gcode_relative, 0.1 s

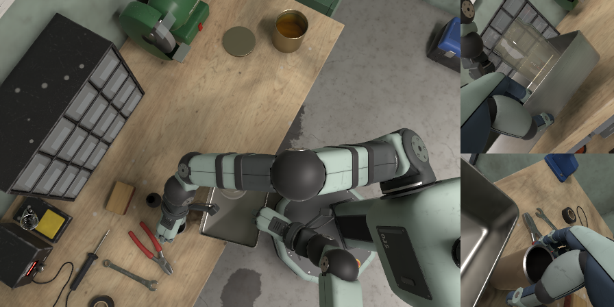R 601 -208 82, -8 -5 -100, 73 68 -9, 68, tips 12 -1 105, 18 80 105, 3 79 105, -11 80 102. L 377 -175 121, 16 -21 -96, -70 66 -26, 0, tips 14 -30 104, 17 -42 105, 5 -39 102, -10 -37 101. Camera 474 -184 965, -7 -19 -98, -96 27 2

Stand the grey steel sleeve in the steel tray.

T1 G91 G1 X0.2 Y0.3 Z-0.2 A0.0 B0.0 C0.0 S68.2
